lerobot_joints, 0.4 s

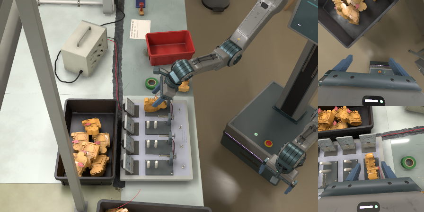R joints 45 4 71 -16 -92 39, 786 -347 878, 36 -34 -87, -71 -71 -2, 62. L joints 47 0 67 0 -114 0, 724 240 847, 0 0 -100, 0 -100 0, 110. Torso joints 698. Camera 1577 324 2240, -46 -37 -81, -69 72 6
{"right_j1.pos": 45.0, "right_j2.pos": 3.9, "right_j3.pos": 70.8, "right_j4.pos": -16.3, "right_j5.pos": -92.2, "right_j6.pos": 39.2, "right_grip.pos": 56, "left_j1.pos": 46.8, "left_j2.pos": -0.1, "left_j3.pos": 66.9, "left_j4.pos": -0.1, "left_j5.pos": -113.6, "left_j6.pos": 0.0, "left_grip.pos": 100, "t1.pos": 698.1}

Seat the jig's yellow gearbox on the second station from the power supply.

{"right_j1.pos": 45.9, "right_j2.pos": 5.4, "right_j3.pos": 59.2, "right_j4.pos": -15.0, "right_j5.pos": -81.6, "right_j6.pos": 41.4, "right_grip.pos": 56, "left_j1.pos": 46.8, "left_j2.pos": -0.1, "left_j3.pos": 66.9, "left_j4.pos": -0.1, "left_j5.pos": -113.6, "left_j6.pos": 0.0, "left_grip.pos": 100, "t1.pos": 698.2}
